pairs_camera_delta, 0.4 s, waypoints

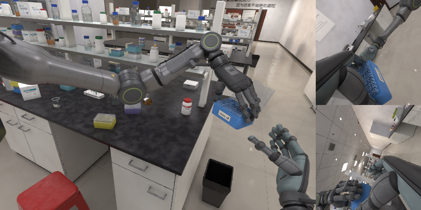R 328 90 512, -42 -73 54, 88 -18 43, 108, tips 18 -8 148, 25 118 149, 5 119 149, -15 119 145, -33 118 125. L 259 22 603, 17 89 42, -44 -32 84, 114, tips 18 11 147, 25 -129 147, 5 -124 149, -15 -124 145, -33 -117 125. Camera 669, 4 -88 -47

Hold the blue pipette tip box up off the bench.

R: position x=-17 y=-16 z=+30 rotation rx=+1.1 ry=-0.3 rz=-0.2 thumb thumb_x=+0 thumb_y=+0 thumb_z=+0 index index_x=+0 index_y=+0 index_z=+0 middle middle_x=+1 middle_y=+0 middle_z=+0 ring ring_x=+0 ring_y=+0 ring_z=+0 little little_x=+0 little_y=+1 little_z=+0 | L: position x=+0 y=+0 z=+0 rotation rx=+0.2 ry=+0.2 rz=-0.3 grip=-9 thumb thumb_x=-1 thumb_y=-35 thumb_z=+4 index index_x=+0 index_y=+26 index_z=+6 middle middle_x=+0 middle_y=+10 middle_z=+1 ring ring_x=+0 ring_y=+9 ring_z=+2 little little_x=-1 little_y=-2 little_z=-1
